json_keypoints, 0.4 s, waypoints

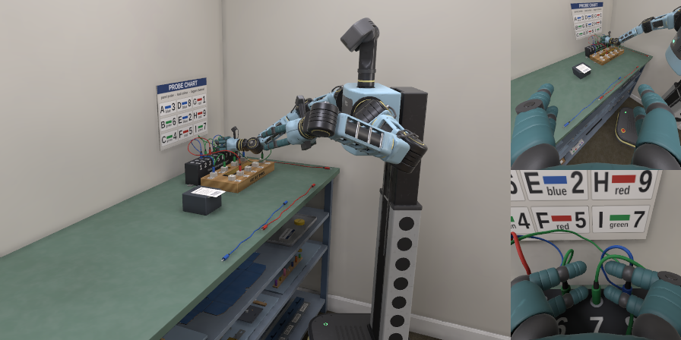R 662 -569 137, 90 -43 -5, -43 -90 0, 20, tips 19 -18 109, 19 18 109, -19 18 109, -19 -18 109. L 361 461 392, 31 -86 -40, -94 -34 0, 112, tips 19 66 131, 19 -66 131, -19 -66 131, -19 66 131. Base. Camera 443 1759 685, 1 -96 -28, -100 -1 0
{"right": {"points": [553.8, -518.3, 142.9, 670.6, -551.4, 136.6, 653.6, -587.4, 136.5], "thumb": [18.6, -18.1, 109.2], "index": [18.6, 17.9, 108.9], "middle": [-18.6, 17.9, 109.0], "ring": [-18.6, -17.6, 108.9]}, "left": {"points": [323.4, 564.0, 440.6, 299.2, 438.4, 391.8, 423.0, 483.4, 392.3], "thumb": [18.6, 66.1, 131.1], "index": [18.6, -66.1, 131.1], "middle": [-18.6, -66.1, 131.1], "ring": [-18.6, 66.1, 131.0]}, "base": [0.0, 0.0, 0.000]}

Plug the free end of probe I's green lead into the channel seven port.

{"right": {"points": [547.0, -515.6, 145.3, 664.1, -548.1, 138.7, 646.5, -585.4, 138.6], "thumb": [18.6, -19.2, 109.5], "index": [18.6, 19.2, 108.6], "middle": [-18.6, 19.5, 109.5], "ring": [-18.6, -19.1, 109.4]}, "left": {"points": [324.0, 563.7, 440.4, 299.8, 438.1, 391.7, 423.5, 483.2, 392.1], "thumb": [18.6, 66.1, 131.0]}}
